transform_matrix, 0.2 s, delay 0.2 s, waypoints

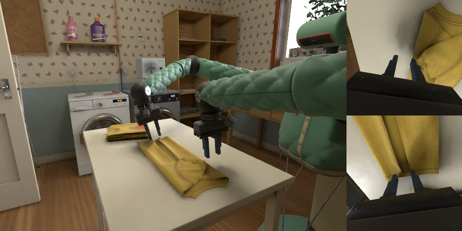R 794 -79 40, -24 -7 -97, 92 28 -25, 35. L 585 154 48, -10 -4 -99, 95 31 -11, 35. Camera 767 789 343, -7 -97 -24, -100 7 -2
right matrix: -0.293 0.925 -0.243 0.794 0.956 0.284 -0.071 -0.079 0.004 -0.253 -0.968 0.040; gripper: 0.035
left matrix: -0.311 0.945 -0.100 0.585 0.950 0.308 -0.044 0.154 -0.011 -0.108 -0.994 0.048; gripper: 0.035

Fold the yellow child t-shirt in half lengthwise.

right matrix: -0.095 0.972 -0.216 0.790 0.996 0.093 -0.017 -0.083 0.003 -0.217 -0.976 0.053
left matrix: -0.149 0.982 -0.113 0.602 0.989 0.146 -0.039 0.148 -0.021 -0.118 -0.993 0.065
